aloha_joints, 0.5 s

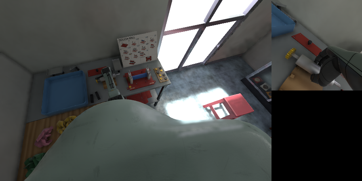R joints -2 30 50 -3 -43 4, 768 41 846, 0 0 -100, 100 -1 0, 35, tips 20 29 148, 31 83 150, 8 83 149, -13 49 75. Torso joints 791. Base. Camera 92 -21 1750, 43 -15 -89, -34 -94 0
[-0.041, 0.520, 0.880, -0.047, -0.757, 0.076, 0.30, 0.020, 0.029, 0.148, 0.031, 0.083, 0.150, 0.008, 0.083, 0.149, -0.013, 0.049, 0.075, 0.791, 0.000, 0.000, 0.000]

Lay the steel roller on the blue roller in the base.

[0.061, 0.430, 1.327, 0.024, -1.108, -0.043, 0.18, 0.022, 0.060, 0.138, 0.029, 0.066, 0.145, 0.007, 0.068, 0.144, -0.013, 0.050, 0.069, 0.791, 0.000, 0.000, 0.000]
